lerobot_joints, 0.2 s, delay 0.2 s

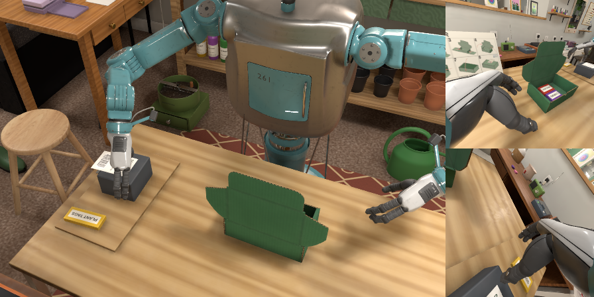R joints 66 48 -45 100 54 -72 10, 616 -264 845, 6 -10 -99, 90 44 1, 86, tips 15 -4 124, 21 97 126, 4 97 125. L joints 28 99 -37 103 159 -42 -30, 449 365 877, -15 -69 -71, -98 21 0, 75, tips 15 -2 124, 21 -92 126, 4 -92 125. Torso joints 185. Base. Camera 1248 335 1728, -66 -32 -68, -42 91 -2
{"right_j1.pos": 66.5, "right_j2.pos": 48.0, "right_j3.pos": -45.2, "right_j4.pos": 99.8, "right_j5.pos": 54.3, "right_j6.pos": -72.1, "right_j7.pos": 10.3, "right_grip.pos": 89, "right_thumb_x.pos": 14.8, "right_thumb_y.pos": -3.8, "right_thumb_z.pos": 124.4, "right_index_x.pos": 21.0, "right_index_y.pos": 97.0, "right_index_z.pos": 125.6, "right_middle_x.pos": 4.4, "right_middle_y.pos": 97.0, "right_middle_z.pos": 125.2, "left_j1.pos": 27.5, "left_j2.pos": 99.3, "left_j3.pos": -36.8, "left_j4.pos": 103.4, "left_j5.pos": 159.0, "left_j6.pos": -41.5, "left_j7.pos": -30.2, "left_grip.pos": 78, "left_thumb_x.pos": 14.9, "left_thumb_y.pos": -1.6, "left_thumb_z.pos": 124.4, "left_index_x.pos": 20.8, "left_index_y.pos": -91.8, "left_index_z.pos": 125.6, "left_middle_x.pos": 3.7, "left_middle_y.pos": -92.2, "left_middle_z.pos": 125.1, "t1.pos": 185.1, "forward.pos": 0.0, "left.pos": 0.0, "turn_left.pos": 0.0}

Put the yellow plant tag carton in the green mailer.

{"right_j1.pos": 71.6, "right_j2.pos": 45.1, "right_j3.pos": -44.4, "right_j4.pos": 80.5, "right_j5.pos": 51.6, "right_j6.pos": -69.7, "right_j7.pos": 8.7, "right_grip.pos": 89, "right_thumb_x.pos": 14.7, "right_thumb_y.pos": -3.6, "right_thumb_z.pos": 124.3, "right_index_x.pos": 20.9, "right_index_y.pos": 97.0, "right_index_z.pos": 124.9, "right_middle_x.pos": 4.4, "right_middle_y.pos": 97.1, "right_middle_z.pos": 125.2, "left_j1.pos": 27.6, "left_j2.pos": 99.3, "left_j3.pos": -36.8, "left_j4.pos": 103.4, "left_j5.pos": 159.0, "left_j6.pos": -41.6, "left_j7.pos": -30.2, "left_grip.pos": 78, "left_thumb_x.pos": 14.7, "left_thumb_y.pos": -2.3, "left_thumb_z.pos": 124.8, "left_index_x.pos": 21.0, "left_index_y.pos": -91.9, "left_index_z.pos": 126.2, "left_middle_x.pos": 3.7, "left_middle_y.pos": -92.8, "left_middle_z.pos": 125.1, "t1.pos": 184.7, "forward.pos": 0.0, "left.pos": 0.0, "turn_left.pos": 0.0}
